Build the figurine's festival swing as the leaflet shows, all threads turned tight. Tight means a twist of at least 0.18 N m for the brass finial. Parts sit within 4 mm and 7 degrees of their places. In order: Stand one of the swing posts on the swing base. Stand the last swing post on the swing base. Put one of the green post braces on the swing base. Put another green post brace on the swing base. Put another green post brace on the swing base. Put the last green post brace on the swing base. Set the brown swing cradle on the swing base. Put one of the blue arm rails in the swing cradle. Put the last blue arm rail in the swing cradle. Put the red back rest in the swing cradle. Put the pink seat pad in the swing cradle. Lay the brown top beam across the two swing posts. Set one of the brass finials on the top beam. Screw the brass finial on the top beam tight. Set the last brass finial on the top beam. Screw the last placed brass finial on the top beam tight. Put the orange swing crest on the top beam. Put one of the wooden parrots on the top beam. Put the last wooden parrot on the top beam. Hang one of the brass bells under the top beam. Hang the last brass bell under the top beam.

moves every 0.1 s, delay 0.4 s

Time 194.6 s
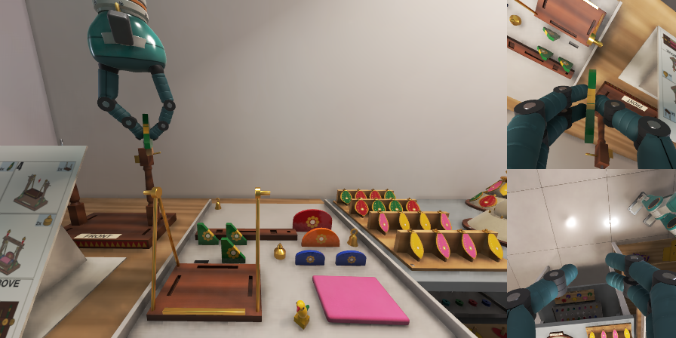C511 R615492198500600500400500509029t500476645i512523646m488523647e565415145 L453500323499599516410506457002t500510645i512490646m488490646e381450301 E546511

B514486559
B512488551
B508492537
B503496518
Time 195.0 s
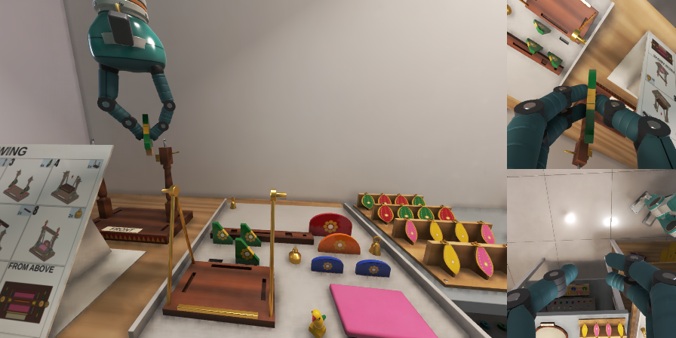C511 R615492198500600500400500509029t500476645i512523646m488523647e562415143 L453500323499599516410506457002t500510645i512490646m488490646e382450303 E546511

hold
hold
hold
hold
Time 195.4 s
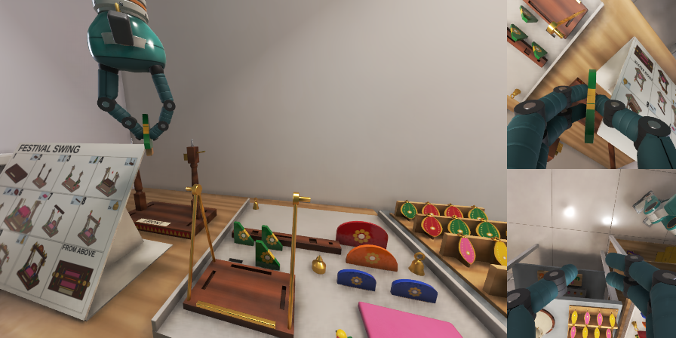C511 R615492198500600500400500508029t500476645i512523646m488523647e564414144 L453500323499599516410506457002t500510645i512490646m488490646e381450301 E546511

hold
hold
hold
L498493506500489498500
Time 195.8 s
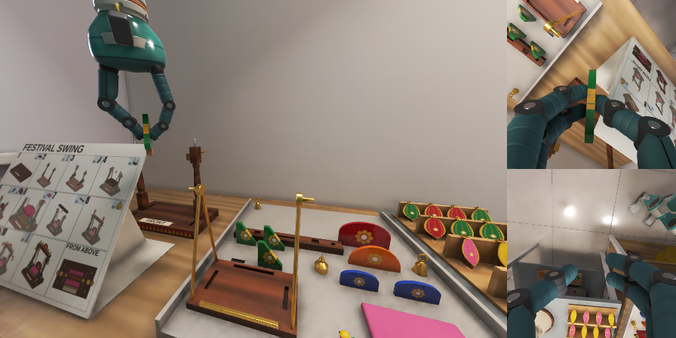C511 R615492198500600500400500509029t500476645i512523646m488523647e565415145 L453500323499599516410506457002t500510645i512490646m488490646e381450300 E546511

L496486512500477496500
L493479517500466494500
L492475519501460493500
L491474521501458492500
L491474521501457492500
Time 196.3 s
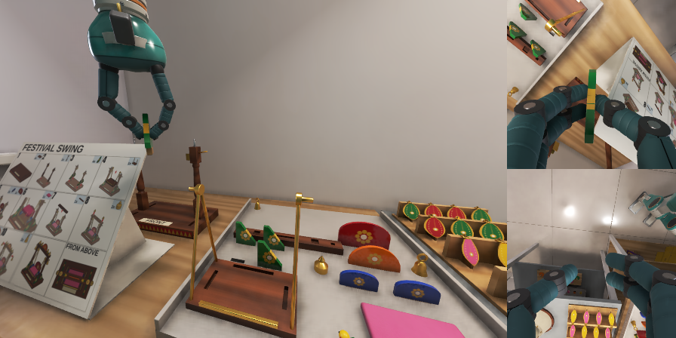C511 R615492198500600500400500509029t500476645i512523646m488523647e565415145 L453499323499599516413507452002t500510645i512490646m488490646e381450300 E546511

L491474521500457492500e503500504
L492474521500457492500e505501507
L492474522501457493500
L492474521501457493500
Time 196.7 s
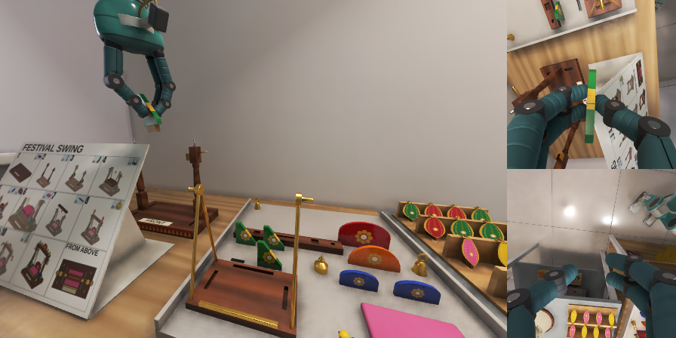C511 R615492198500600500400500509029t500476645i512523646m488523647e565415145 L450489331500599516452514414002t500510645i512490646m488490646e380449299 E546511

L492476521501457492500
L491480520501457492500
L492486519500457492500
L493493519500457492500
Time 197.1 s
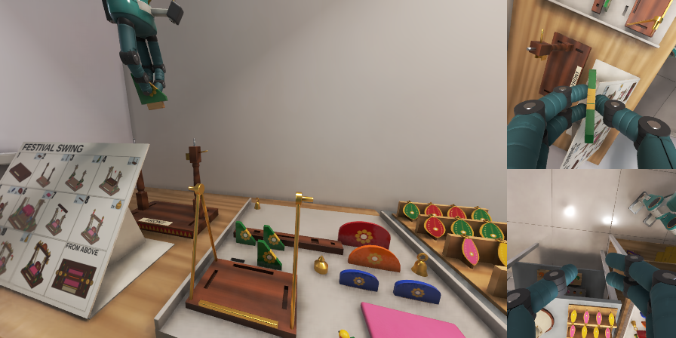C511 R615492198500600500400500509029t500476645i512523646m488523647e565414145 L446477341502599517515516402002t500510645i512490646m488490646e382448302 E546511

L493502518500457492500
L493509516500457492500e498501499
L493517515500457491500e495502496
L494523514500457491500
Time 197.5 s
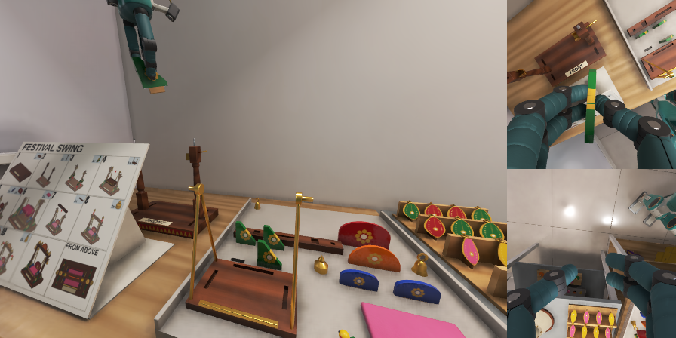C511 R615491198500600500400500509029t500476645i512523646m488523647e565414145 L443469349503598518572511431002t500510645i512490646m488490646e385447304 E546511

L495529513500457491500
L495531513500457490500
L495532513500457490500
L494531513499457490500
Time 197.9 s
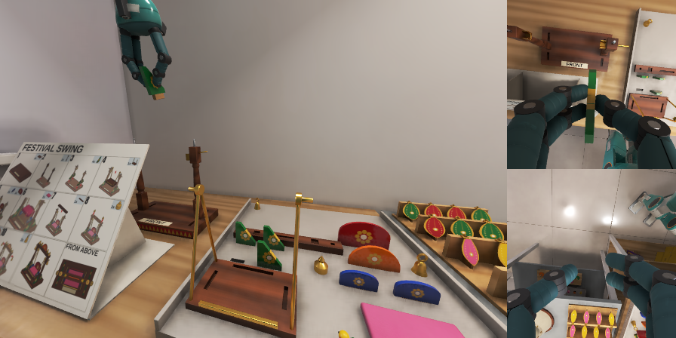C511 R615492198500600500400500509029t500476645i512523646m488523647e565415145 L440472356503598520599499487002t500510645i512490646m488490646e384448304 E546511

L494531513499457490500
L494532513499457490500
L495532513499458490500e500502501
L495531513499458490500e501503503
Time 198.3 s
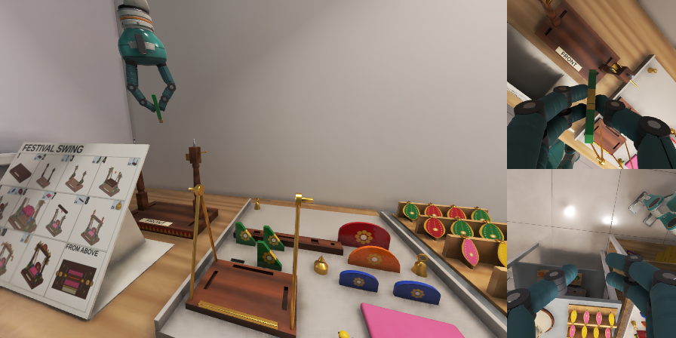C511 R615492198500600500400500509029t500476645i512523646m488523647e565415145 L438485362504598521586486548002t500510645i512490646m488490646e382447300 E546511

L495531513499457490500e502502504
L494531513499457489500
L494532513498458489500
L494532513498458489500
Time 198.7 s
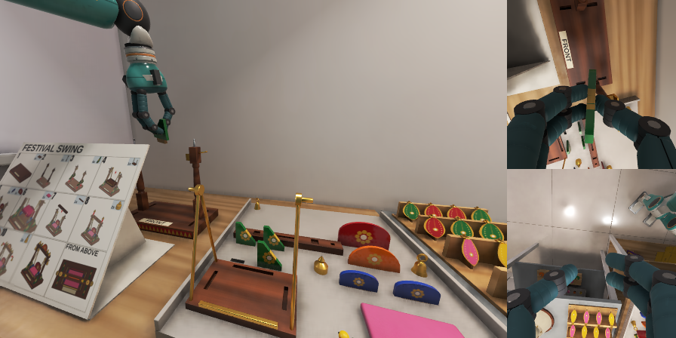C511 R615492198500600500400500509029t500476645i512523646m488523647e565415145 L435499368505597522538478590002t500510645i512490646m488490646e382446300 E546511

L495532513498457489500
L495531514499457489500
L495531513499458489500
L495530512498459490500
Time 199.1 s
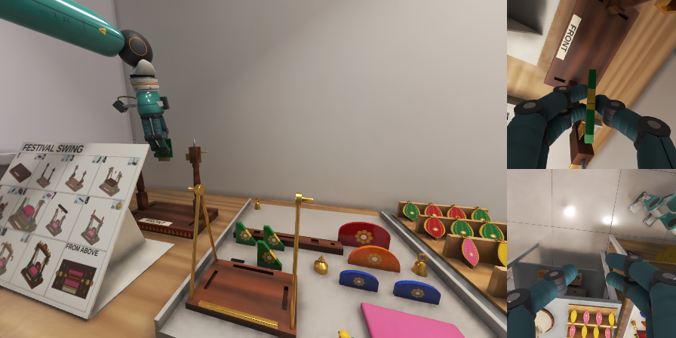C511 R615492198500600500400500509029t500476645i512523646m488523647e565415145 L433513374506597523475479595002t500510645i512490646m488490646e383447302 E546511

L495525510499466491500
L496518508499475494500
L498509504500487497500
L500503501500495499500
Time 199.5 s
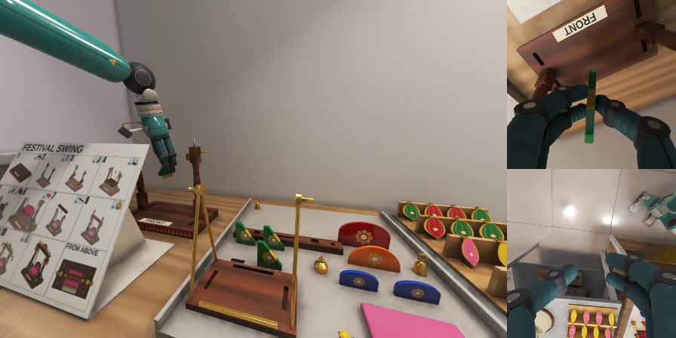C511 R615492198500600500400500509029t500476645i512523646m488523647e565415145 L431526379507597525422490562002t500510645i512490646m488490646e386448306 E546511

hold
hold
L492505497500501499500
L483511493500501498500
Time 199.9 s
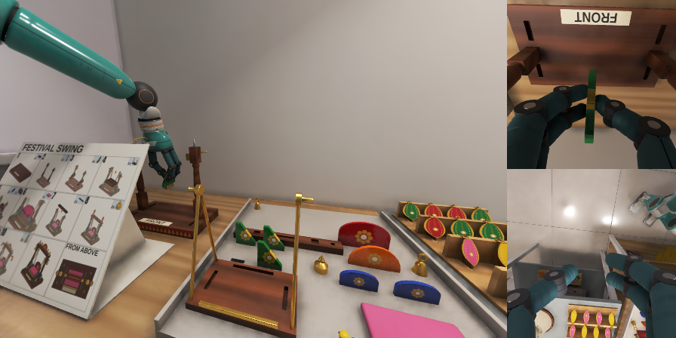C511 R615492198500600500400500509029t500476645i512523646m488523647e565415145 L429534383507596526404500528002t500510645i512490646m488490646e388450309 E546511

L473518488500500498500e491497488
L469523485
L469524486500500499500
L471522488
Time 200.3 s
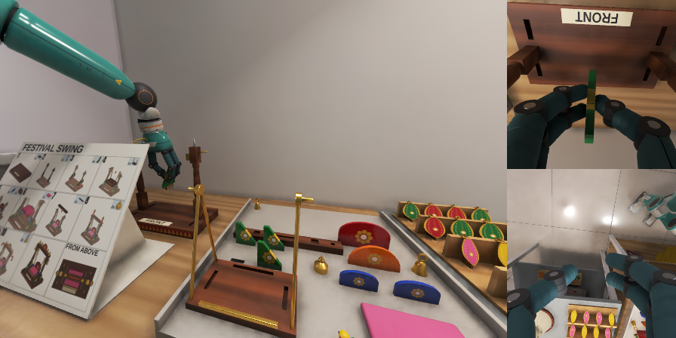C511 R615492198500600500400500509029t500476645i512523646m488523647e565415145 L428535382507596525404500527002t500510645i512490646m488490646e387450309 E546511

L477516494
L481510499
L483506503
L483505505
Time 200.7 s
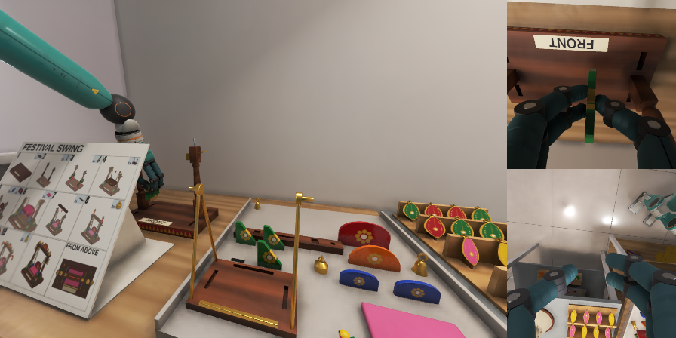C511 R615491198500600500400500509029t500476645i512523646m488523647e565414145 L416544377510596525404502528002t500510645i512490646m488490646e384448304 E546511

L483505506
L484505506
L485504505
L486504504
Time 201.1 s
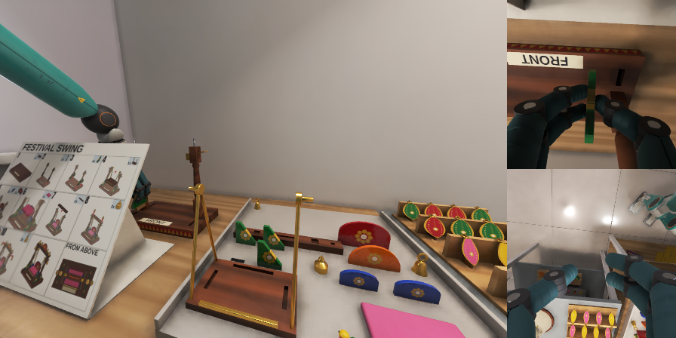C511 R615492198500600500400500509029t500476645i512523646m488523647e565414145 L407549376510596525404502528002t500510645i512490646m488490646e384448303 E546511

L491502502
hold
hold
hold
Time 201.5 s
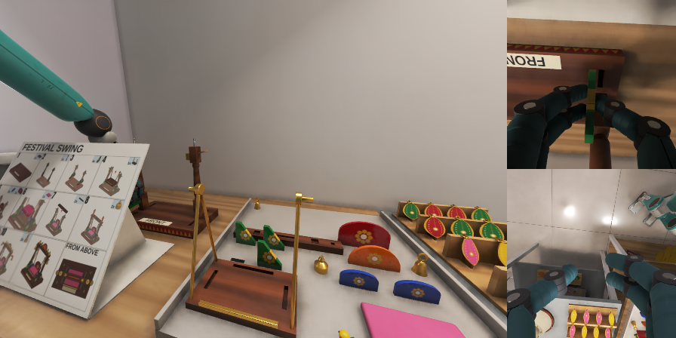C511 R615492198500600500400500509029t500476645i512523646m488523647e565415145 L400551378510596525404502528002t500510645i512490646m488490646e384449305 E546511

L501503502
L501505503
L501506504499500501500
L501506504
L501505502
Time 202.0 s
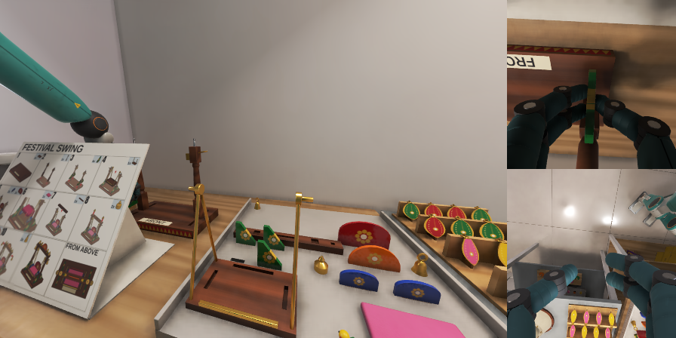C511 R615492198500600500400500509029t500476645i512523646m488523647e565414145 L398552379510596525404502528002t500510645i512490646m488490646e384450305 E546511

L501504500
L500503500
L499503500
L499502500
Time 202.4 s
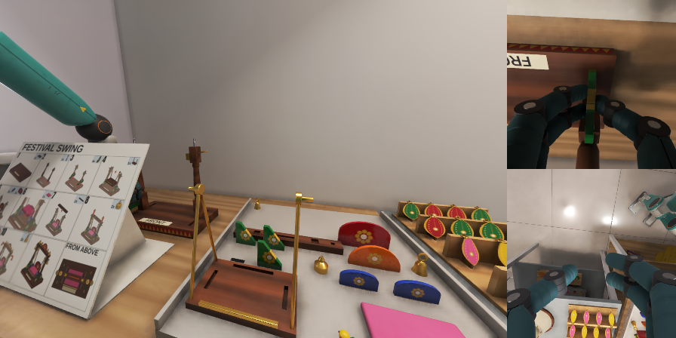C511 R615492198500600500400500509029t500476645i512523646m488523647e565414145 L398554380509597525404502528002t500510645i512490646m488490646e385451307 E546511

L500502500
hold
hold
hold
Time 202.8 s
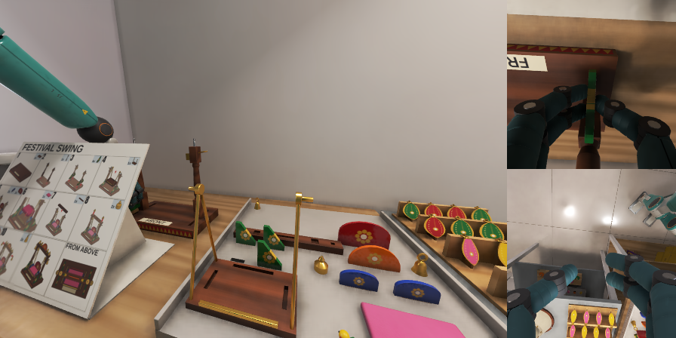C511 R615492198500600500400500509029t500476645i512523646m488523647e565414145 L398556380509596525404502527002t500510645i512490646m488490646e386452308 E546511

L500500499
L499500498499500500500
L499501499497500501500
L500502502493500502500
L501504503492500503500
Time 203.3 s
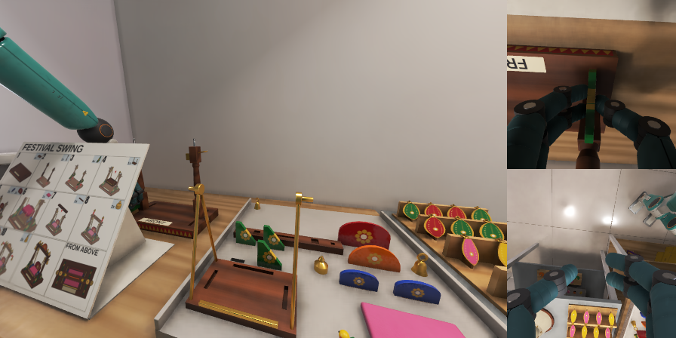C511 R615492198500600500400500509029t500476645i512523646m488523647e565414145 L398556380509597525404502527002t500510645i512490646m488490646e386452309 E546511

L502505503493500502500
L501505503495500501500
L500504502
L500504501
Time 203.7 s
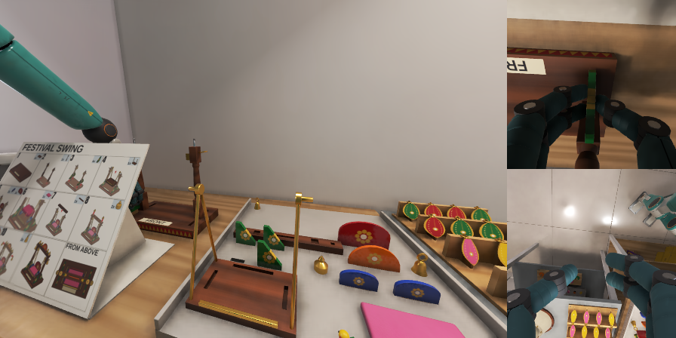C511 R615492198500600500400500509029t500476645i512523646m488523647e565415145 L398557380507598518404502527002t500510645i512490646m488490646e387453310 E546511

hold
hold
Lt500486493i500513494m500512494
Lt500495498i500504498m500504498
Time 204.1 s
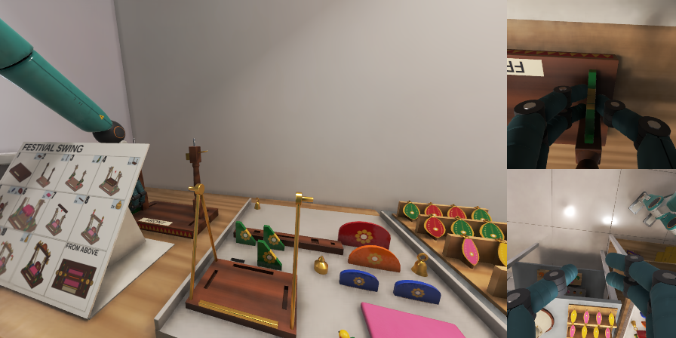C511 R615492198500600500400500509029t500476645i512523646m488523647e565415145 L399559381506599513404502527002t500510645i512490646m488490646e390456314 E546511

L500500500t500501500i500499500m500499500
Lt500502500i500498500m500498500
Lt500503500i500497500m500497500
Lt500504500i500496500m500496500
Lt500507500i500494500m500494500
hold
Li500497500
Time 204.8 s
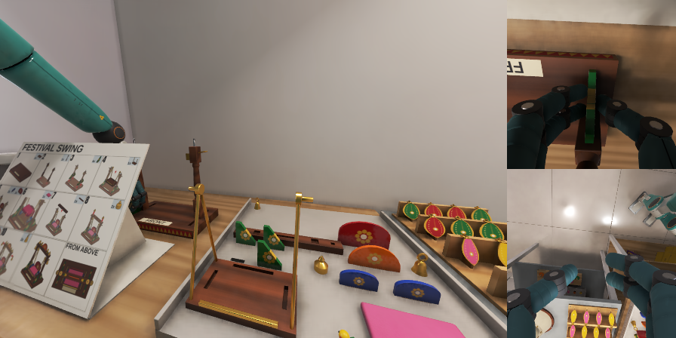C511 R615492198500600500400500509029t500476645i512523646m488523647e565414145 L399559381506599513404502527007t500512645i512488647m488488646e390456314 E546511

hold
hold
hold
L500499500
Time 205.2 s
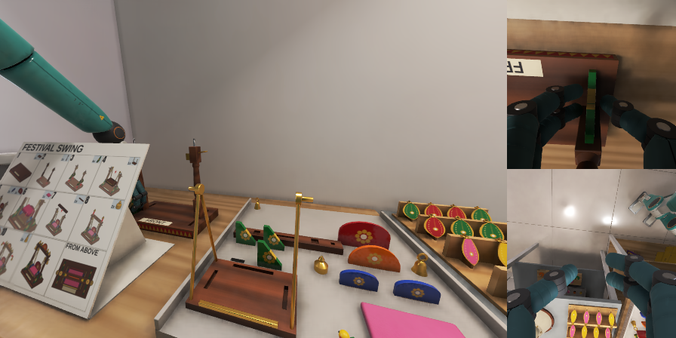C511 R615492198500600500400500509029t500476645i512523646m488523647e565414145 L399559381506599513404502527019t500518645i512483647m488483646e390456314 E546511

L500491498
L499481496
L499472494
L502470492
L515479488
L530490485e493495490
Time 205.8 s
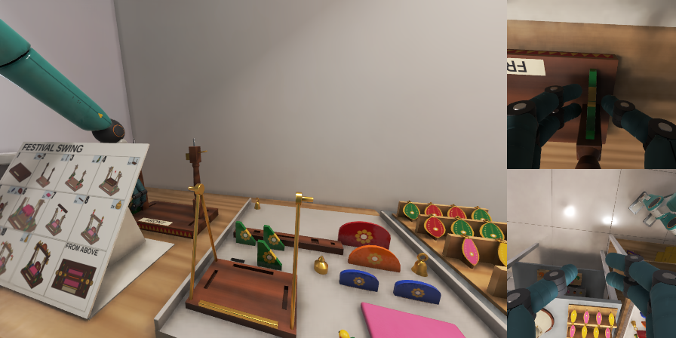C511 R615492198500600500400500509029t500476645i512523646m488523647e565414145 L399557381506599513404502527020t500519645i512482647m488482646e389455313 E546511

L539493489
L542488497
L541483506499501500500
L537474512500505500500
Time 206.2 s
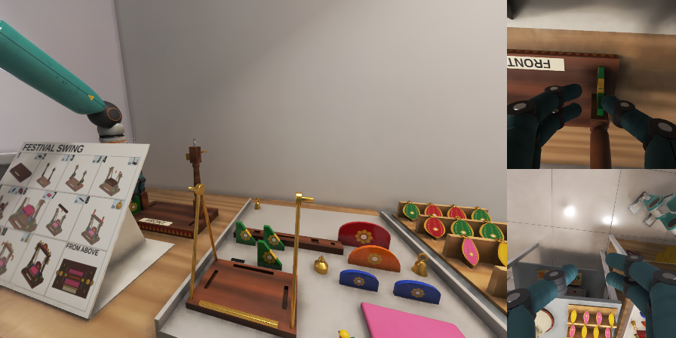C511 R615492198500600500400500509029t500476645i512523646m488523647e565415145 L403547377505599513404502527020t500519645i512482647m488482646e386450307 E546511

L525463511500517502500
L512454506500531504500
L504449502500540506500
L501447500500543506500
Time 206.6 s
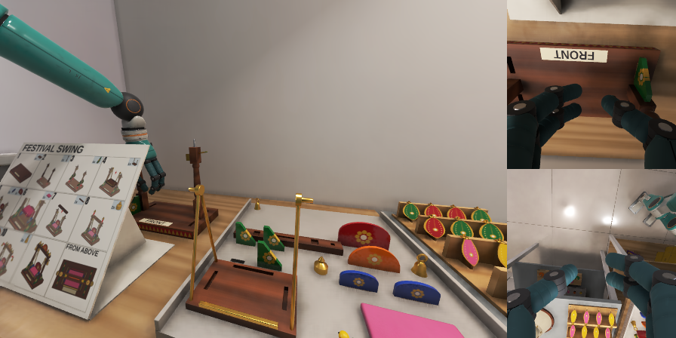C511 R615492198500600500400500509029t500476645i512523646m488523647e565415145 L420541376506599513404502529020t500519645i512482647m488482646e386451308 E546511

L501447500500544506500
L501448501500544507500
L503453499500544507500
L506459497500544506500
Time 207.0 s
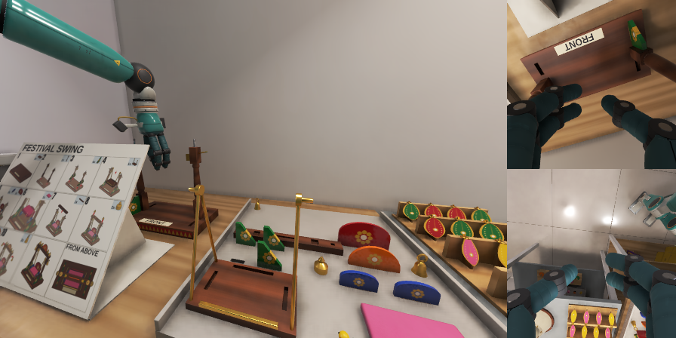C511 R615492198500600500400500509029t500476645i512523646m488523647e565415145 L425521379504599511428496569020t500519645i512482647m488482646e387450308 E546511

L512472493500545506500
L518486488499545506500
L527502484498544505500
L533514480498544505500
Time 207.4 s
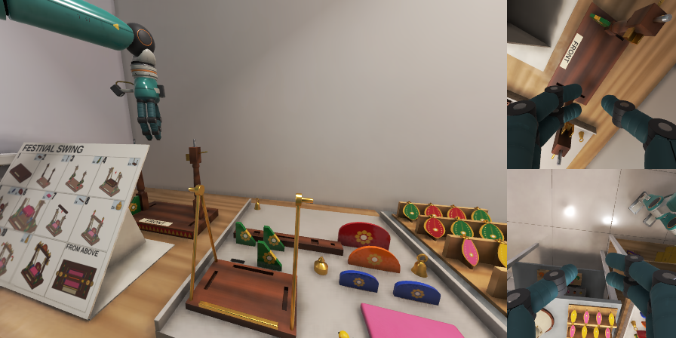C511 R615492198500600500400500509029t500476645i512523646m488523647e565415145 L426499378501600509484491598020t500519645i512482647m488482646e387449308 E546511

L536523477498544505500
L538526476498544505500
L539528475497544505500
L539528475497545505500
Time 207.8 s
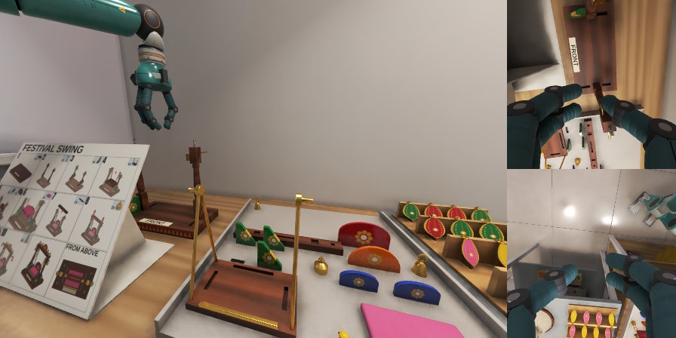C511 R615492198500600500400500509029t500476645i512523646m488523647e565415145 L435495373499600508548494587020t500519645i512482647m488482646e389449310 E546511

L539528476497545504500
L539528476497544504500
L539527475496544504500e523509519
L539527475496544504500e526509520
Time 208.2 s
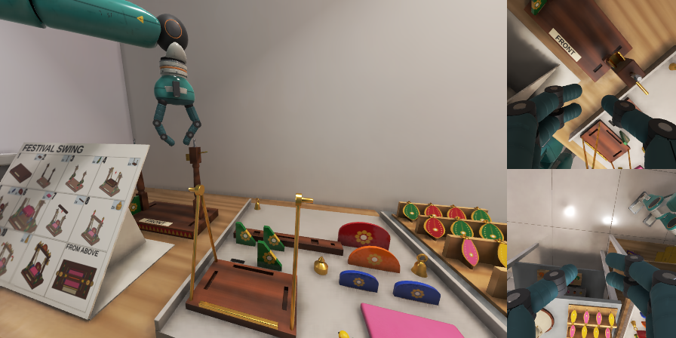C511 R615492198500600500400500509029t500476645i512523646m488523647e565415145 L451506362495600507592502539020t500519645i512482647m488482646e392450314 E546511

L539527476495544503500e529510520
L539528476495544503500e532512520
L539528475495544503500
L539528475495544503500
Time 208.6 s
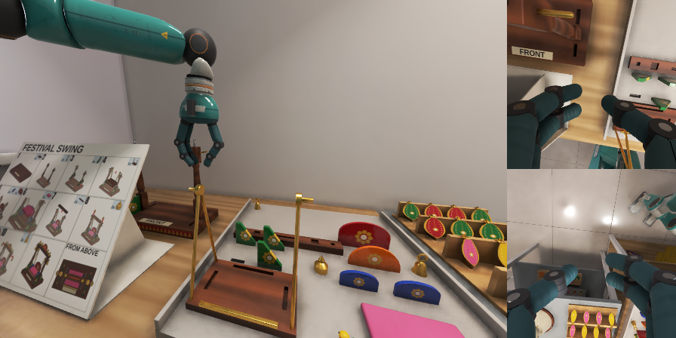C511 R615492198500600500400500509029t500476645i512523646m488523647e565414145 L468518351493600506596509474020t500519645i512482647m488482646e400454321 E546511

L539527476494544503500
L538527476494544504500
L537527476495542503500
L534525478495539503500e541517507
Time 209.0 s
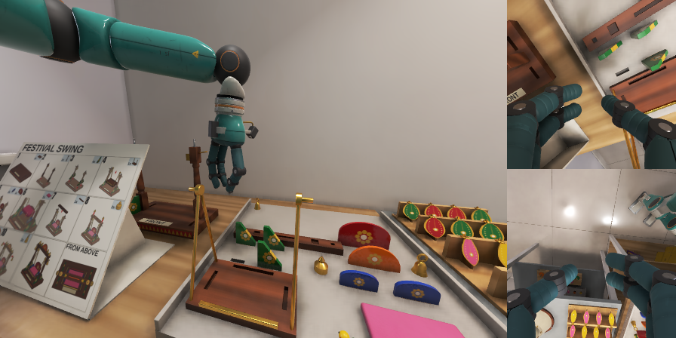C511 R615492198500600500400500509029t500476645i512523646m488523647e565415145 L484530341491599504560509420020t500519645i512482647m488482646e414459330 E546511

L526519483496530502500e533511504
L518512489498520501500
L509506495499510500500
hold
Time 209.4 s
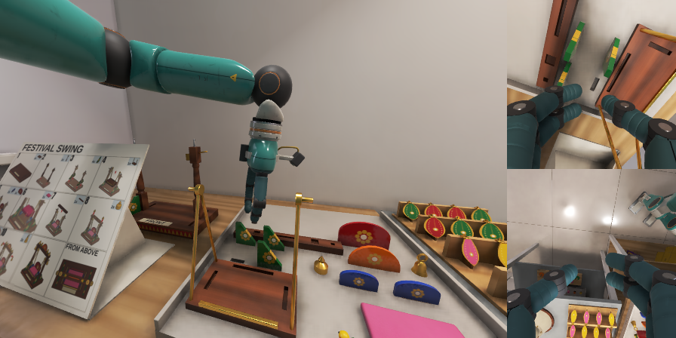C511 R615492198500600500400500509029t500476645i512523646m488523647e565415145 L500542330488599503500503400020t500519645i512482647m488482646e432469336 E546511

hold
L499500499500500500500
hold
L500502500
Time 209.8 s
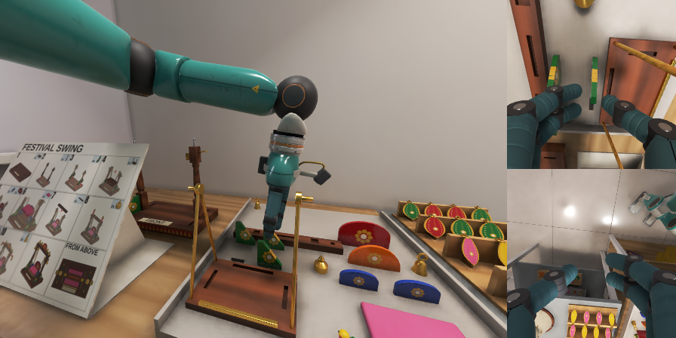C511 R615491198500600500400500509029t500476645i512523646m488523647e565414145 L507546326486599504474500403020t500519645i512482647m488482646e443472338 E546511

L499508499
L498516498
L498522498500499499500
L499524498
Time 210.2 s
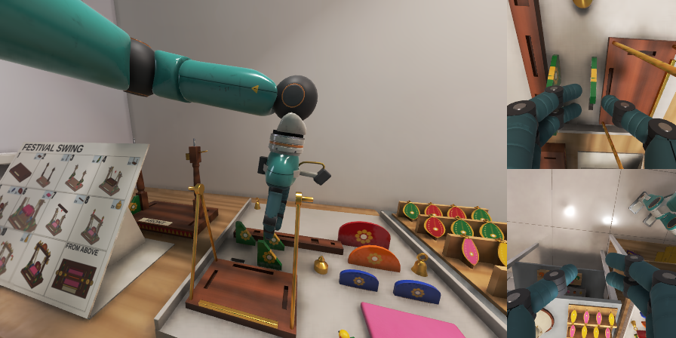C511 R615492198500600500400500509029t500476645i512523646m488523647e565414145 L507546326487599504474500403020t500519645i512482647m488482646e443472338 E546511

L499521499
L499517500
L500514500
L500511500
